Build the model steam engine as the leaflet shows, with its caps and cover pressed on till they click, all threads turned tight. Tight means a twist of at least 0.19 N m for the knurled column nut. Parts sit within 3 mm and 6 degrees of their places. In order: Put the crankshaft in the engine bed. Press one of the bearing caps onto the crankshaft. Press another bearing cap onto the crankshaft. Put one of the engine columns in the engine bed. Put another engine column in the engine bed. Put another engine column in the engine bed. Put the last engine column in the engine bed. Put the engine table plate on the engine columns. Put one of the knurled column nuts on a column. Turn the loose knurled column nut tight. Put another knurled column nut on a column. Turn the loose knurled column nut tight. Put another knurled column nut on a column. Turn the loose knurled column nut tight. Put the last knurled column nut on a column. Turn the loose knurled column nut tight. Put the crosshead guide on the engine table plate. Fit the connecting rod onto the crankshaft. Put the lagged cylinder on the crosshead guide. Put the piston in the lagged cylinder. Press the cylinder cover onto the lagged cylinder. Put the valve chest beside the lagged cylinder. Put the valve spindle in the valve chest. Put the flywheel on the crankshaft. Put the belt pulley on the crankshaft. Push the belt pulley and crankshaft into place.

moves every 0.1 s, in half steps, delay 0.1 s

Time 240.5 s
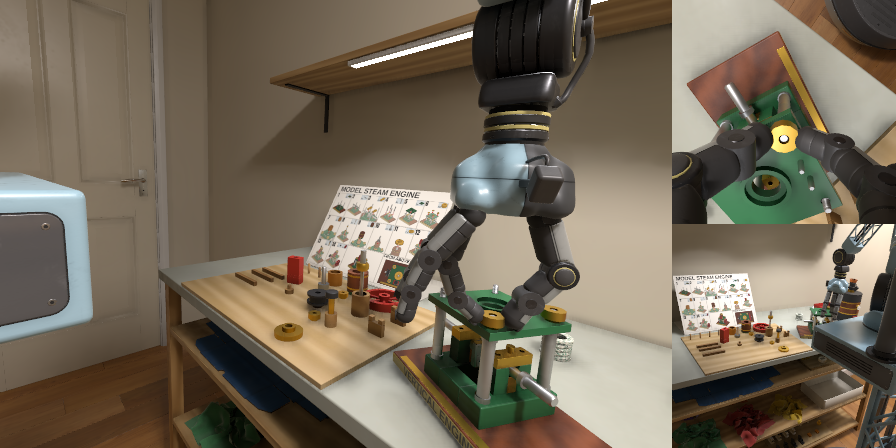C508 R545533336500600500405500532016t500479675i530594676m500519677r470600675e493373285

R498500501500556500500
R498500501500524500500
hold
hold
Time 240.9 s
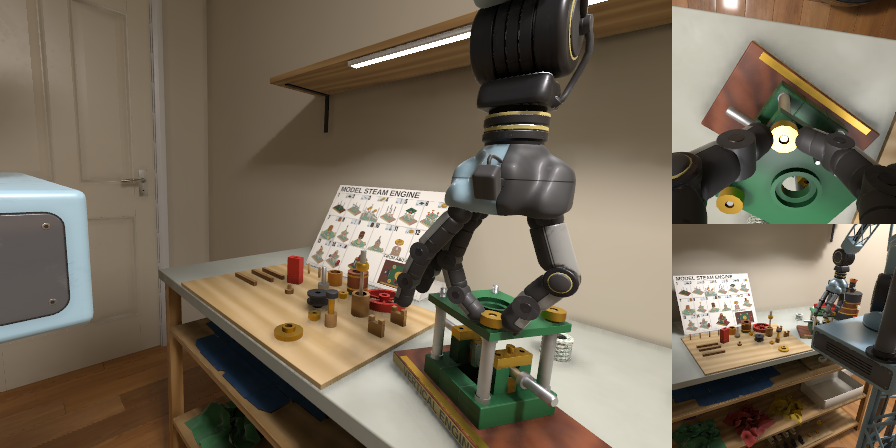C508 R545533336500600500425500566016t500479675i530594676m500519677r470600675e491371290

R498496501t500527487m500458477
R498492501501500502500t500510496m500484494
R500484500505490509500t500499500m500499500
R502478499511476513500m500500499
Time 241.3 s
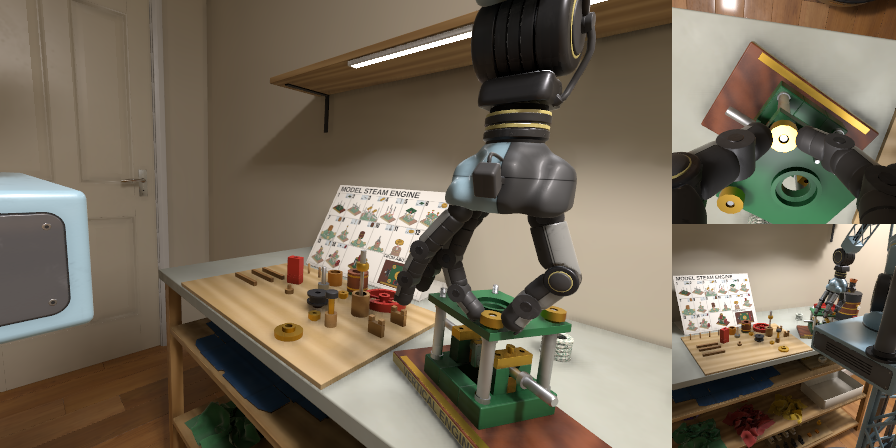C508 R545532336499600501424499565018t500478675i530594676m500519678r470600675e491371290

R502482499508456512500m500501500
R500494500504434505500t500497500i500509496m500505500r500507496
R501500504500412500500t500494501i500519490m500507501r500514491
R500500500500396500500i500517490r500514491
